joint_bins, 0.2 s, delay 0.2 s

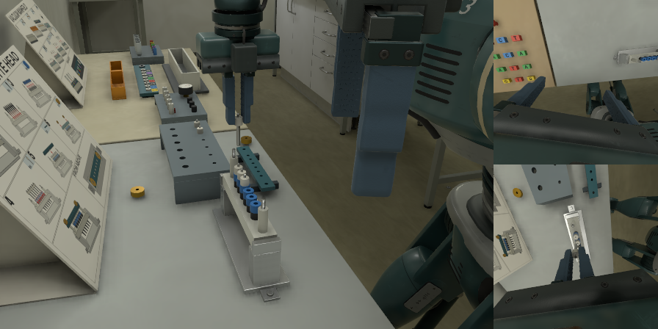R joints 122 16 -110 104 -62 75 -31, 385 -13 211, 0 0 -100, -94 -34 0, 13. L joints 19 119 11 122 131 -99 33, 273 351 342, 0 0 -100, 0 -100 0, 110. Torso joints 410. Base. Camera 325 633 458, 7 -89 -46, -100 -7 0

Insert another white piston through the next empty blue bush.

122 120 124 128 122 120 135 0 128 128 128 128 128 128 128 255 129 128 128 128
